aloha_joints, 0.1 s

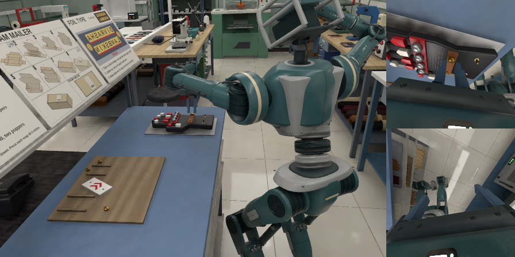R joints 149 66 -107 112 -53 115 -130, 312 -311 321, 0 0 -100, 0 -100 0, 110. L joints 97 26 -104 70 102 -102 9, 509 199 69, -29 20 -94, -56 -83 0, 20. Torso joints 317. Base. Camera -787 800 646, 82 -38 -43, -44 -90 -5
[1.689, 0.446, -1.810, 1.215, 1.789, -1.787, 0.152, 0.18, 2.593, 1.156, -1.867, 1.947, -0.932, 2.009, -2.264, 1.00, 0.317, 0.000, 0.000, 0.000]

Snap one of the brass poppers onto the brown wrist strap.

[1.700, 0.556, -1.773, 1.381, 1.740, -1.653, 0.212, 0.06, 2.593, 1.156, -1.867, 1.947, -0.932, 2.010, -2.265, 1.00, 0.317, 0.000, 0.000, 0.000]
